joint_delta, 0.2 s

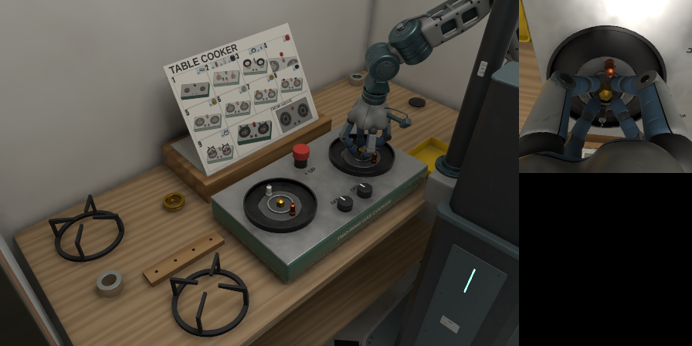R joints -49 -92 24 106 5 48 -2, -118 390 104, 2 7 -100, -75 66 3, 29, tips 0 -24 158, 24 0 158, 0 24 157, -24 0 157. Torso joints 587. Base. Camera -986 -129 832, 52 56 -64, 72 -69 -2

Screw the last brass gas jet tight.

R499501495498501506499500t500500500i500500500m500500500r500500500 B500500500
